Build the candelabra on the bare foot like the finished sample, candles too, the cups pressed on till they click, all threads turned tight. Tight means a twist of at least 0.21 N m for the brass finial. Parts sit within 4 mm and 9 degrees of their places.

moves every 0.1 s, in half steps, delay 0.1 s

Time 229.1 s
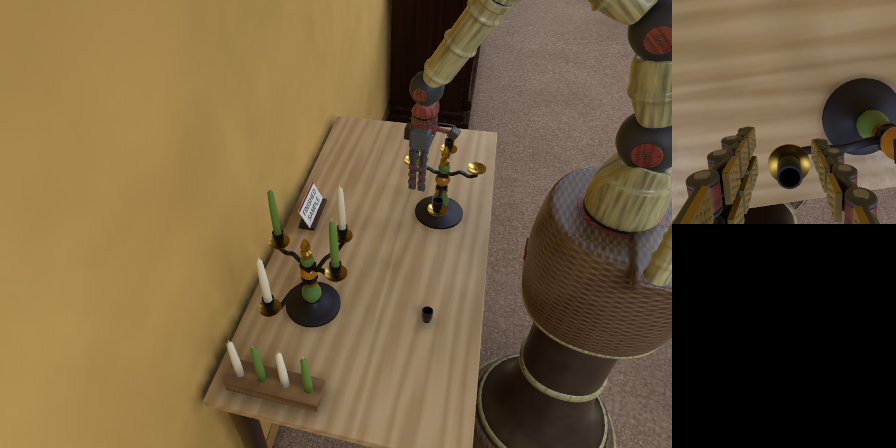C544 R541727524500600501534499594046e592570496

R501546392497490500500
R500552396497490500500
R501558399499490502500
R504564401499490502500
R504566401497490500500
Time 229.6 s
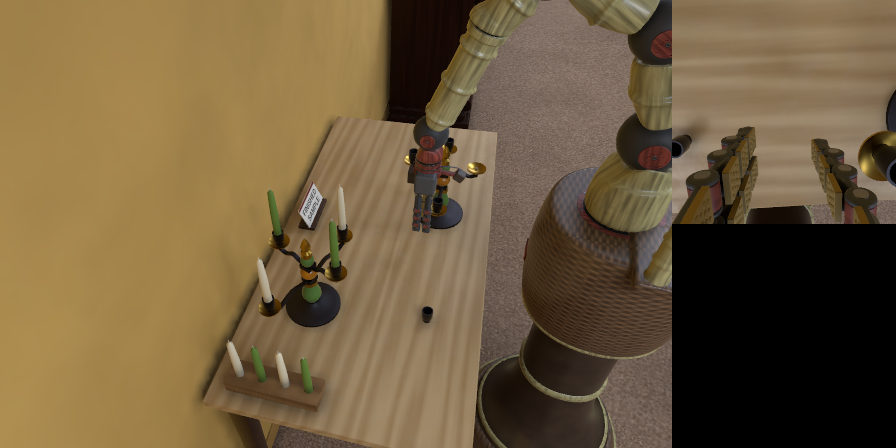C544 R541741497500600501525499597046e582577485

R503564403497488500500
R501564404499488502500
R501564404499490502500
R501564404499492502500
R502560410499490502500
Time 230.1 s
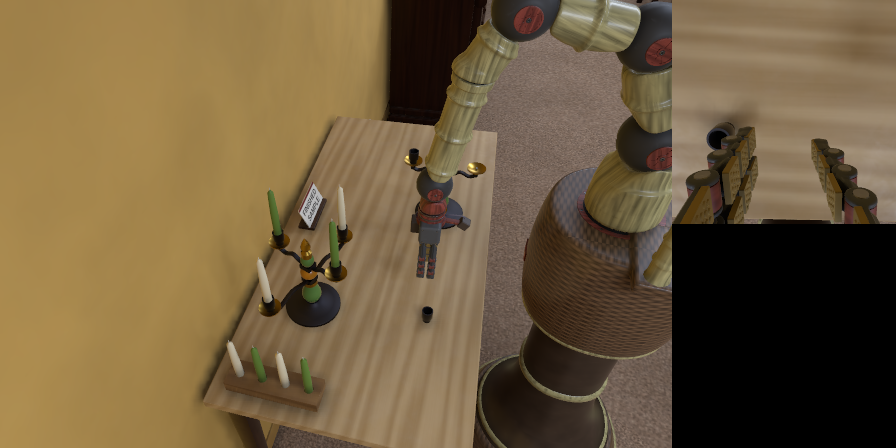C544 R542759472501600501516499599046e570589470

R502552423497490500500
R502542436497494500500
R500530454499496502500
R501518473
R501506486499498502500
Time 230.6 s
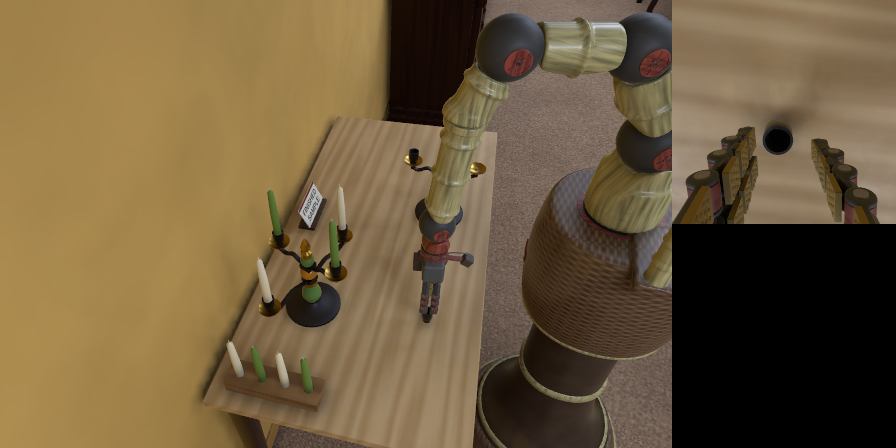C544 R542769457501600501510499599046e565598459

R501500496
Re480504502
hold
hold
hold
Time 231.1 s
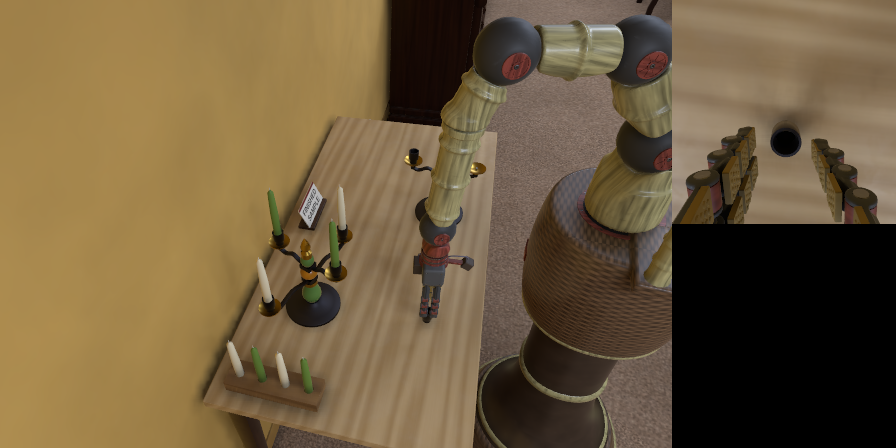C544 R542770456500600500510500599046e564598459

hold
hold
R505496504
R506498505
R505498504
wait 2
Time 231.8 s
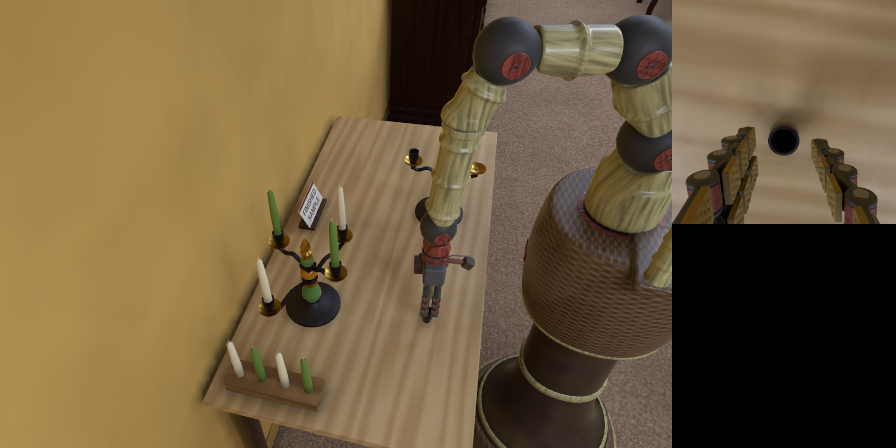C544 R542770457500600500510500600046e564598459

R502502501
R502510501
R503524502
R502534501
R502536501
R503530500499500502460
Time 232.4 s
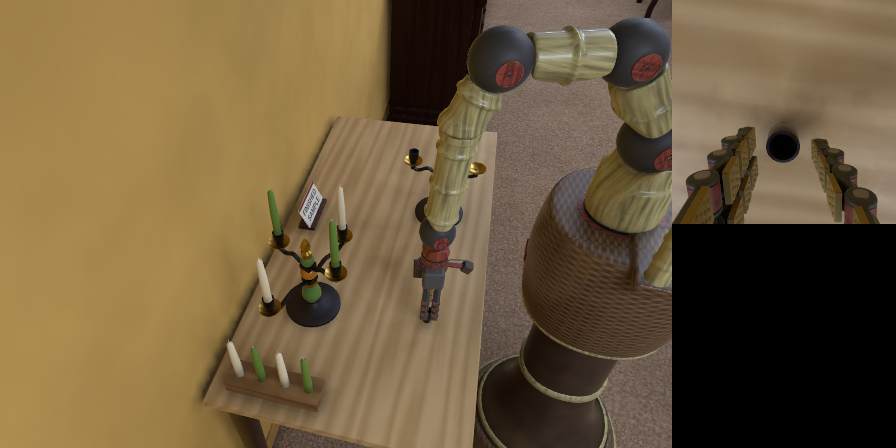C544 R542777457501600500510500600046e560605459

R503518500499500502460
R502508501500500500460
R502500501
R503498502500500500460
R503496500499500502466
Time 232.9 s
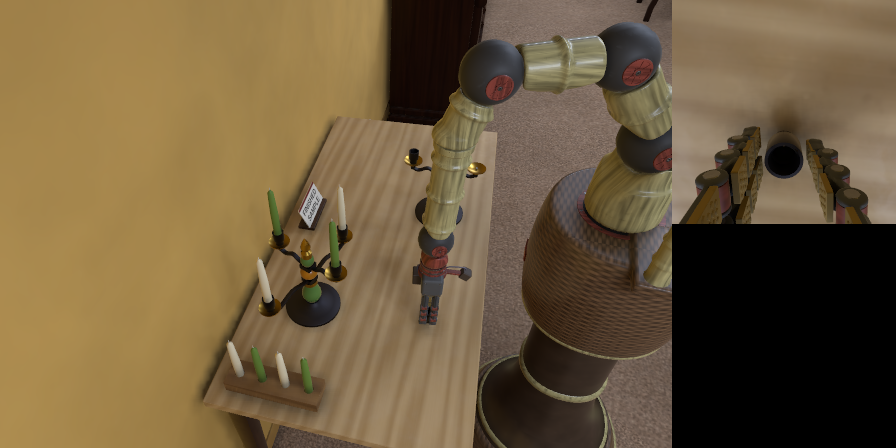C544 R542780457501600500510500599028e559608459

hold
R502496501
R502496501500500500500
hold
hold
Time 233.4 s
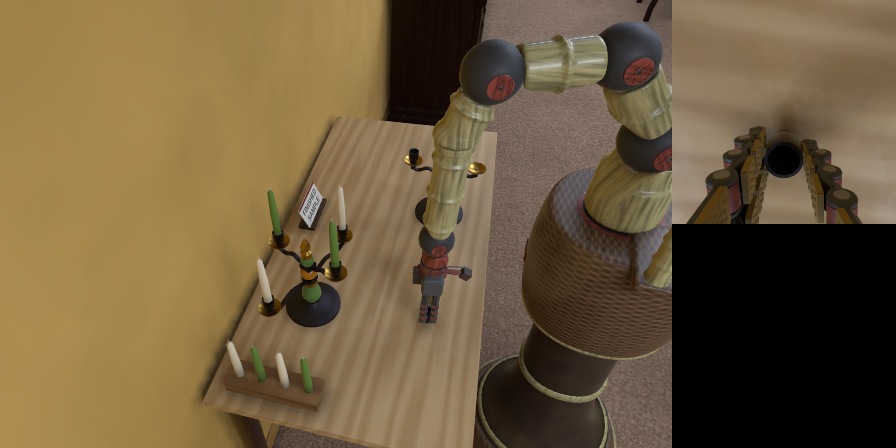C544 R542780456500600500510500599028e559608459

hold
R505484504
R505468509
R511448524500504500500
R519434543500508500500
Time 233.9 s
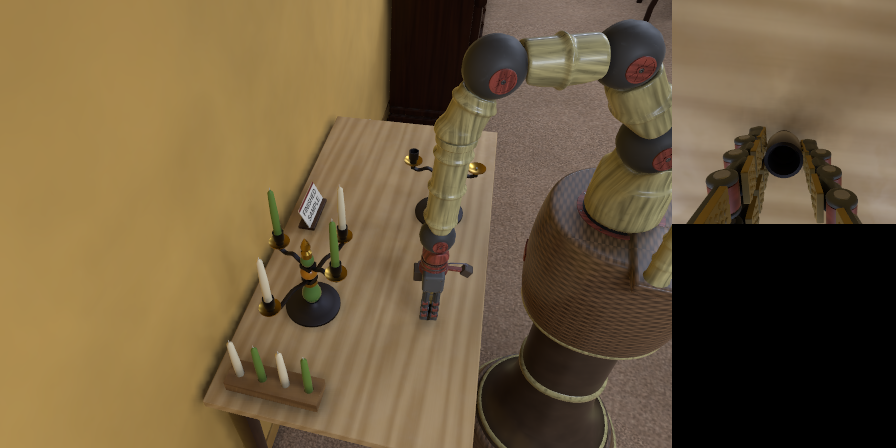C544 R543775458500600500511500599028e562602461

R530432569500510500500
R536436587500512500500
R541442596498514499500
R540442598501516498500
R542442599501516498500
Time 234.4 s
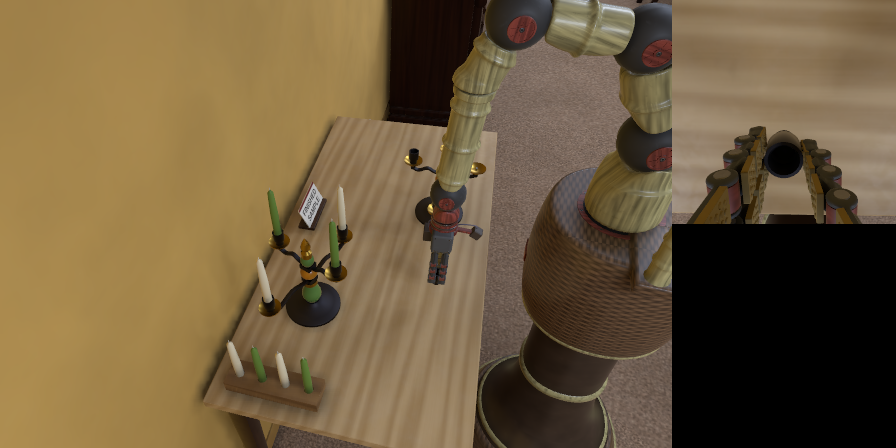C544 R552757482499600499524501597028e573587478

R542442599501514498500
R542444599501514498500
R542442599501514498500
R542442599501516498500
R542442599501516498500
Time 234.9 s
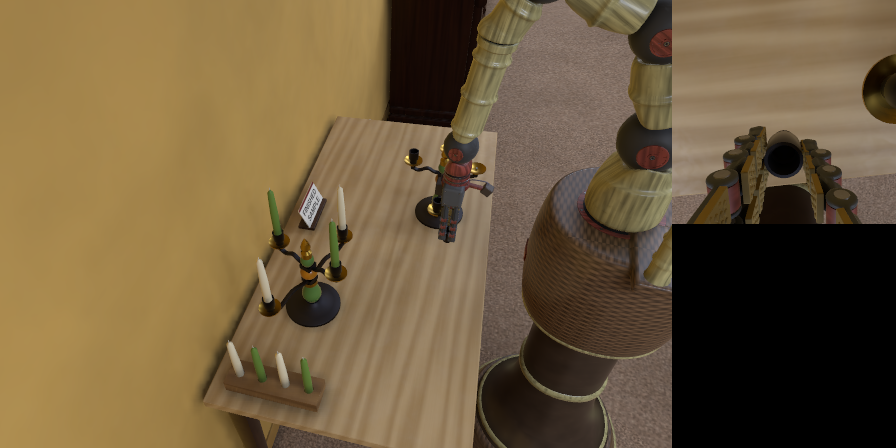C544 R561744505500600499535501594028e589575494

R541444601503514500500
R542446599501514498500
R542450602502516497500
R542454605502516497500
R541458603501516498500
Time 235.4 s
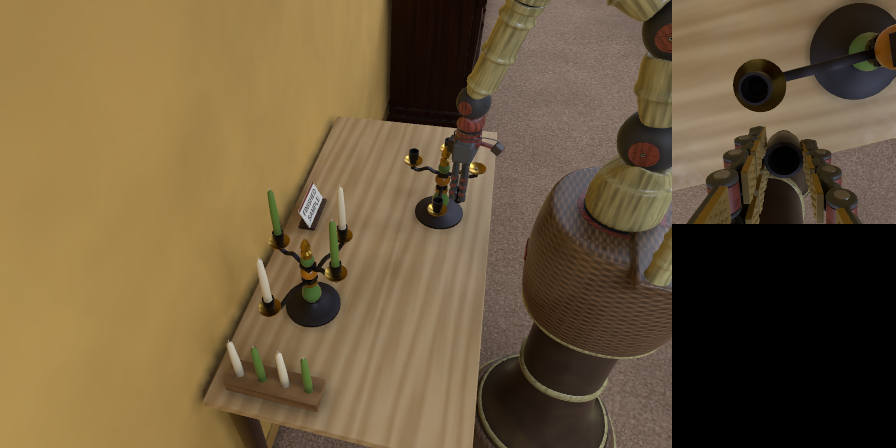C544 R572731534500600499548501588028e604567504

R540462598501514498500
R534470586503512500500
R529478566502510497500
R518486545502508497500
R509492525
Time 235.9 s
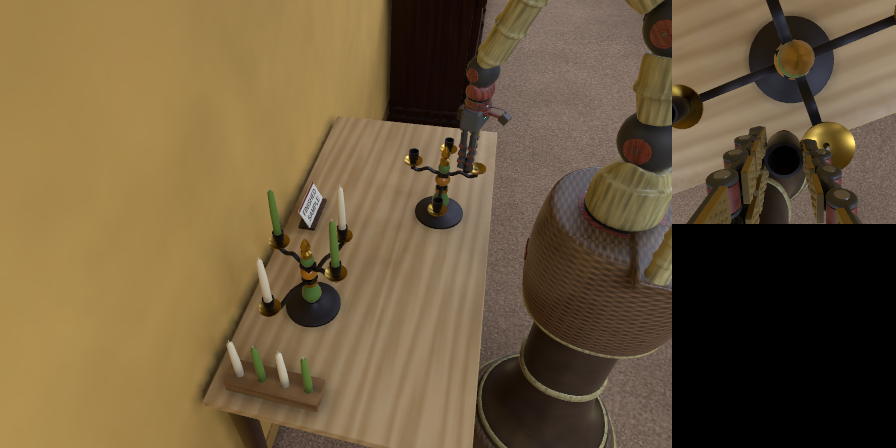C544 R578725551500600499556501583028e611566510

R504496508
hold
hold
hold
hold
R500498497
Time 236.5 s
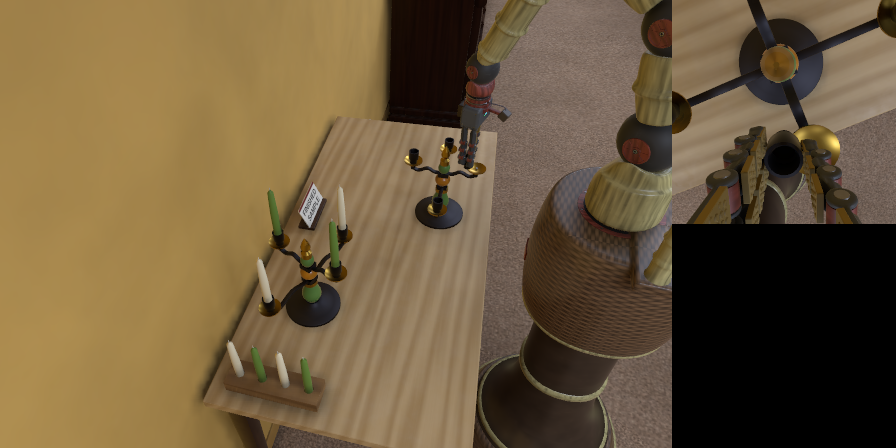C544 R578725553501600500556500583028e611566511

R499498494
hold
hold
hold
R515496504
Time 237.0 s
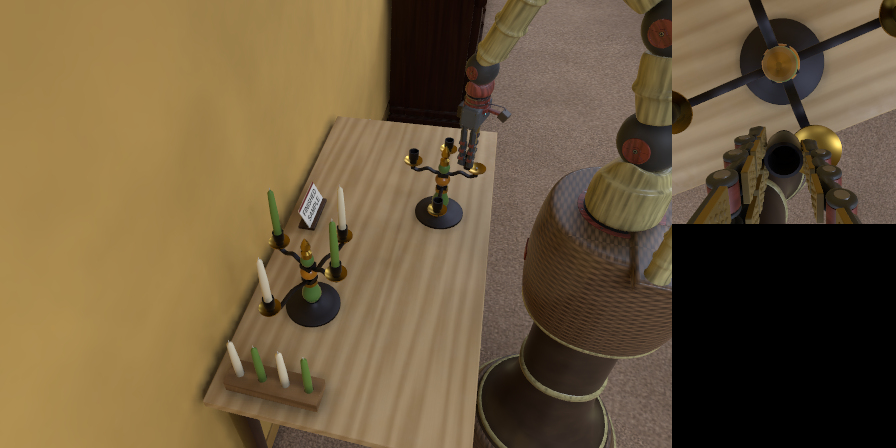C544 R578725553501600500556500583028e611566511

R530498511
R539500515
R537500514
R527502508
R515504504
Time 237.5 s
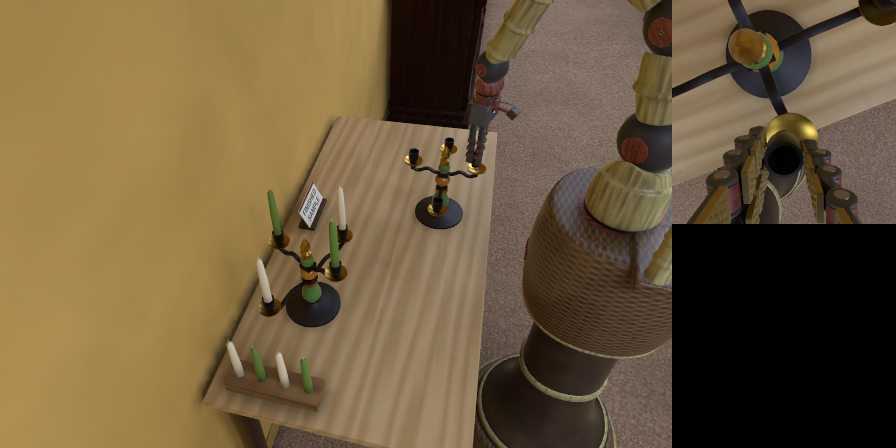C544 R586726556500600499557500582028e615566513

R506508499
R501508498
R501510496
R502510497
R502508497
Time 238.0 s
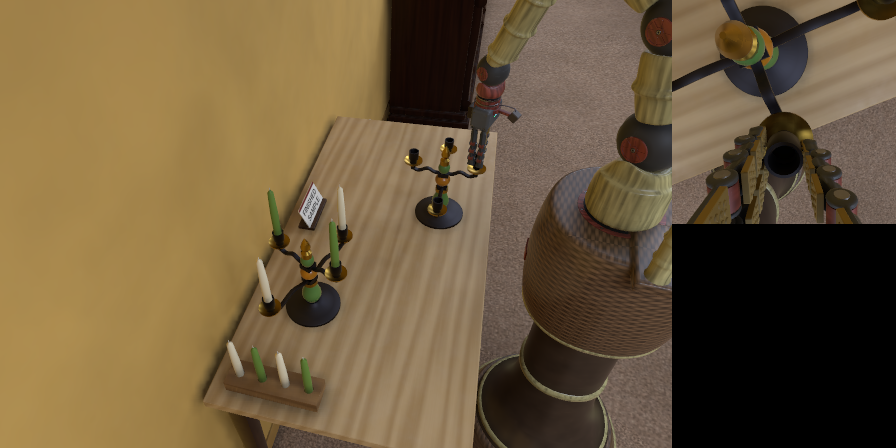C544 R586730556501600499556500583028e614568515

R501504498
hold
hold
hold
R502504497
R502512497
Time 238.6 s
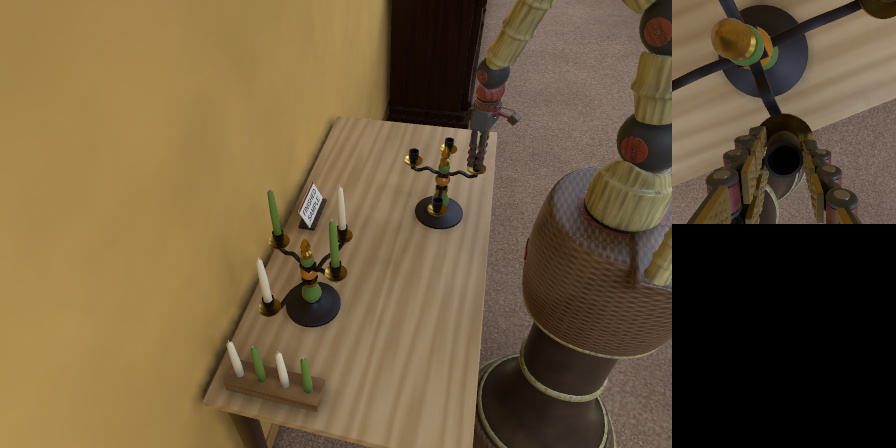C544 R586731556501600500556500583028e613569516

R502520497
R502528497
R502532497
R501536498
hold
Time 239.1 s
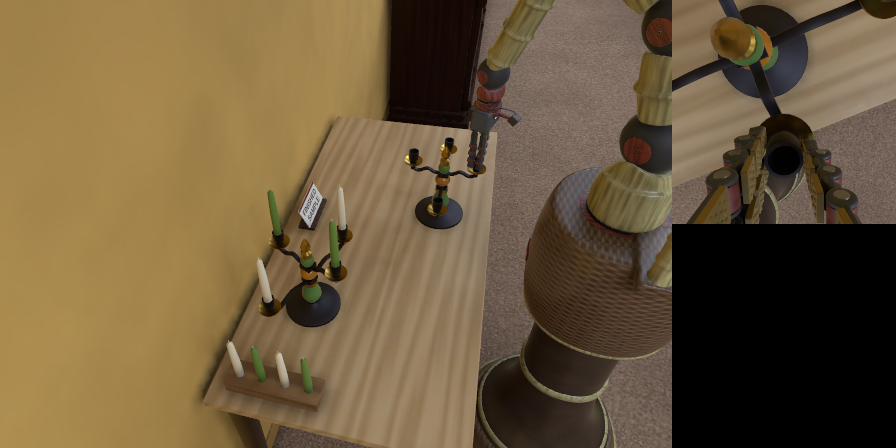C544 R586732556500600500556500583028e612571518

R502526497499500502500
R502508497
R504498495
R504496495
hold
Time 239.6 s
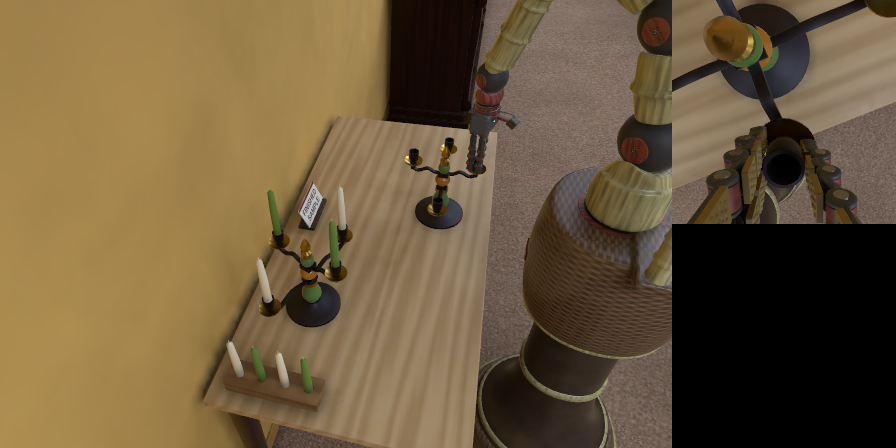C544 R586734557500600499556500583027e612571518

hold
R502492497
R502490497
hold
hold
R501490498500500500515
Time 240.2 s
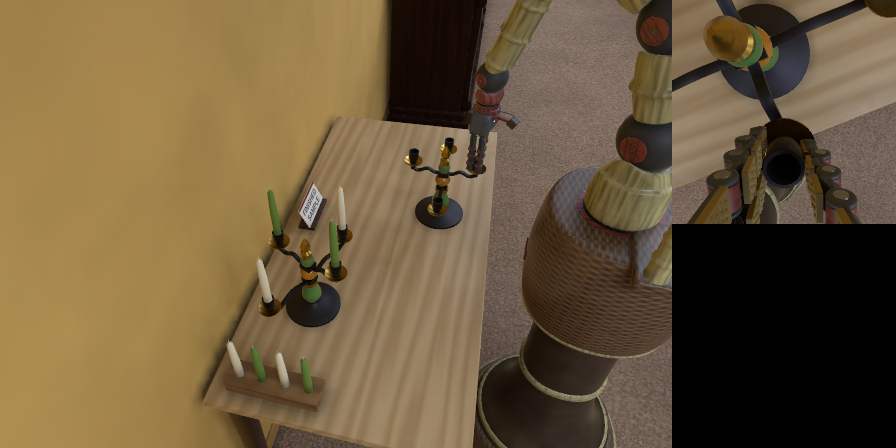C544 R586734557500600499557500583027e613571518

hold
hold
hold
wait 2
R501498496
hold
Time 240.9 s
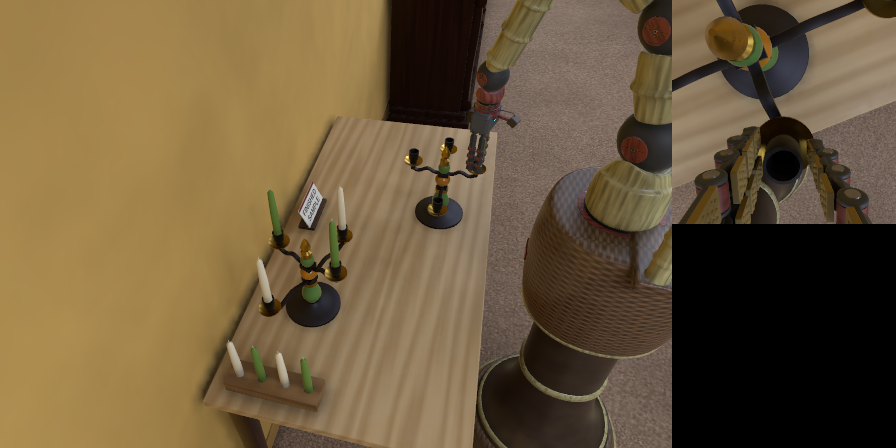C544 R586733557500600499557500582042e613570518

R500490497
R501478498
R501454496
R500430490
R493422477502498501491
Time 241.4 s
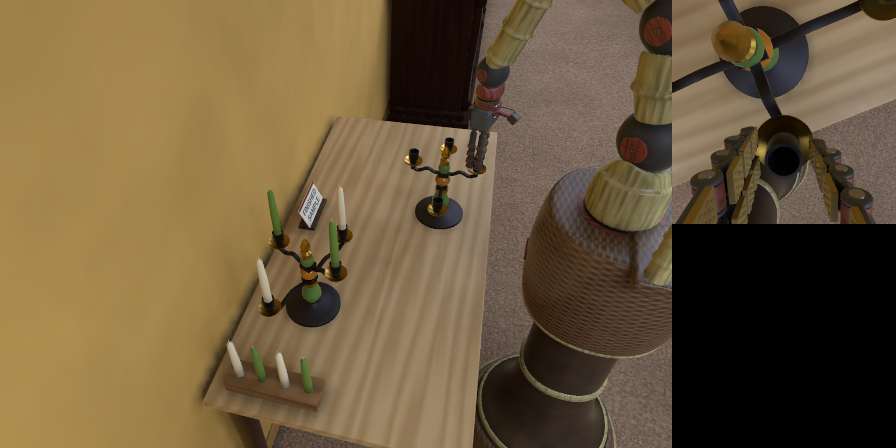C544 R586727556500600499557500583042e616565512

R486434453500496500500
R476458427500494500500
R463480408500492500500
R456498394498492499500
R454506390497490500500
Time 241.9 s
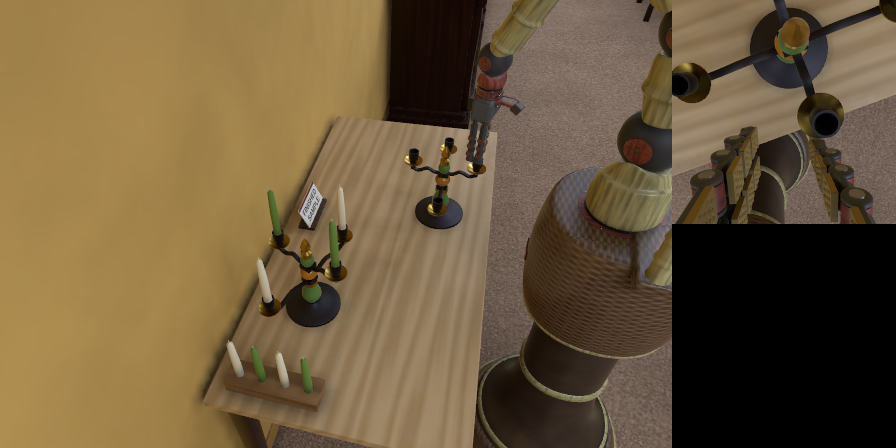C544 R579716537501600501552499585042e617558497

R451506390499490502500
R451508390498490503500
R448506391496490502500
R446508394496490502500
R442506396497490500500
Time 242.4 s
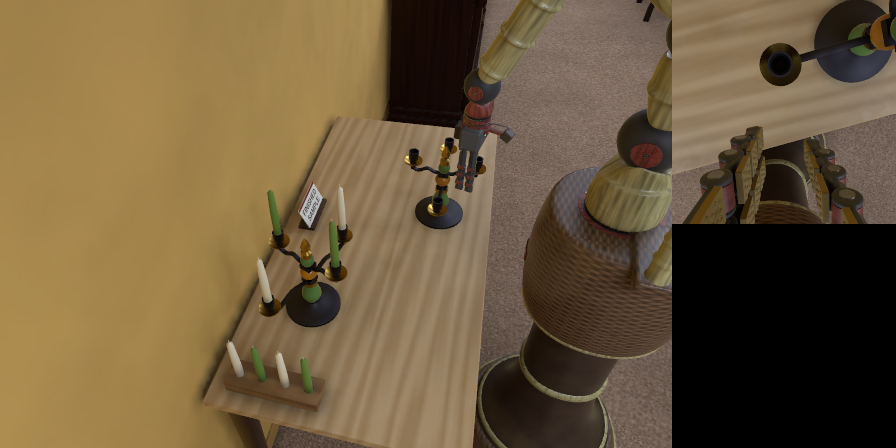C544 R568718512501600501545499589033e611558485

R439508396497490500500
R437508399498490503500
R435508401498490503500
R433506404496490502500
R429506406496490502500
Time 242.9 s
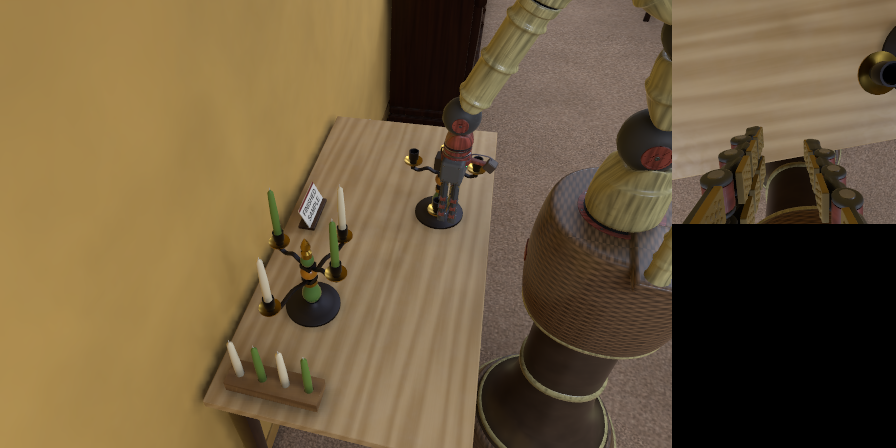C544 R552720486501600501537498593033e601560474

R425506408496490502500
R424508409496490502500
R422508411497490500500
R422508415499488502500
R417506417498488503500
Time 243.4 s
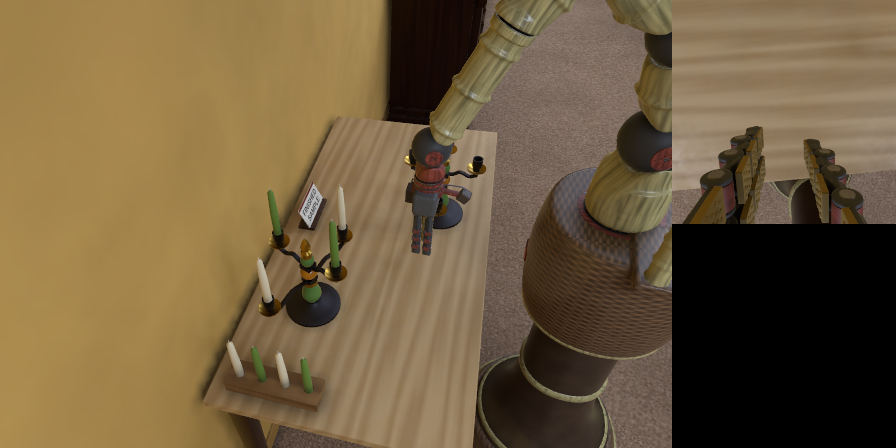C544 R532722462501600501528499596033e588566463

R416506419498490503500
R414506422497490500500
R410508424497490500500
R407506427498490503500
R409506428498490503500
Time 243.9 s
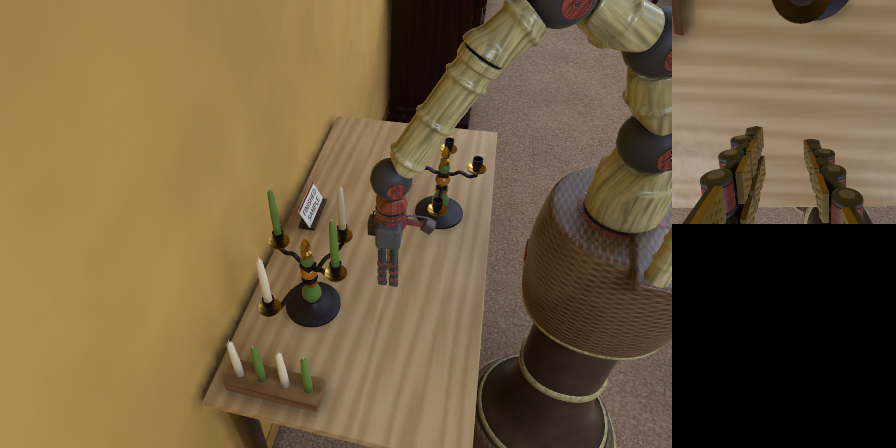C544 R510725441501600500519499598033e575576452

R406506431499490502500
R405506433499490502500
R403506436499490502500
R403506439498490503500
R403506442498490503500
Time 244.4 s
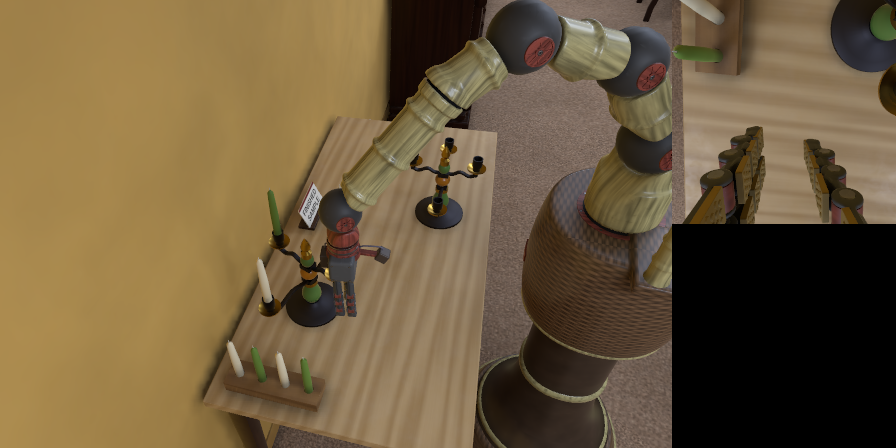C544 R485727422501600501510499600033e561591443

R401506445499490502500
R401508448499490502500
R406512451499492502500
R420514460498492503500
R435514469499494504500
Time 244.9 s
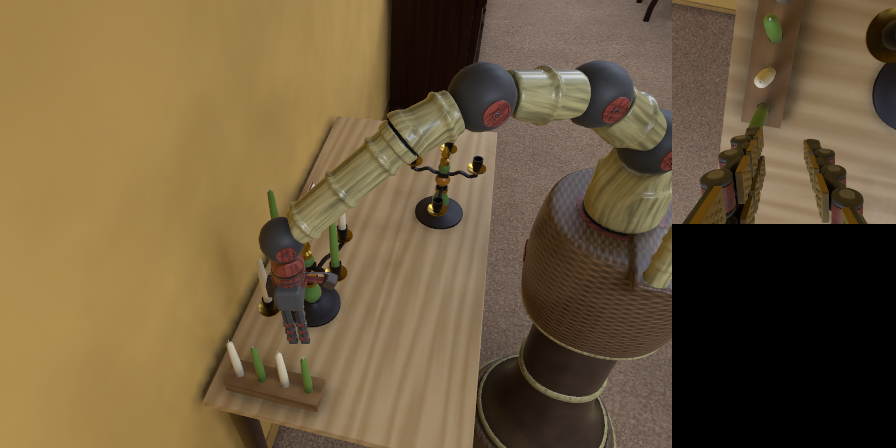C544 R460730408502600500502500600033e548613436

R456512481499496504500
R475506490
R490500497499498502500
R497496500
hold
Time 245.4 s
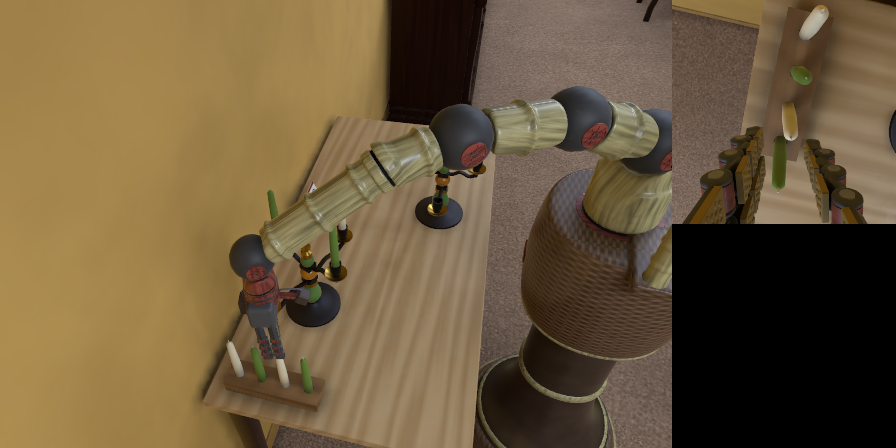C544 R451733403501600500498500600033e544623434

hold
hold
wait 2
R506494505
hold
hold
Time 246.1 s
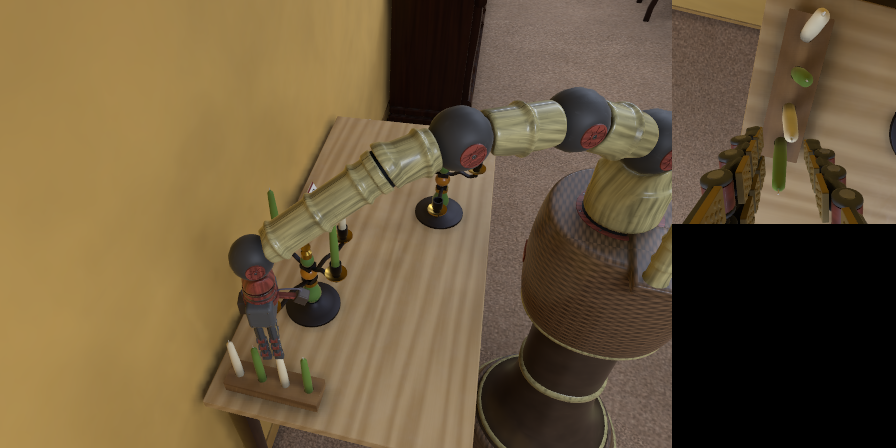C544 R451733404500600500498500600033e544623434

hold
hold
R505502504
R505512507
R505532509
R504548511
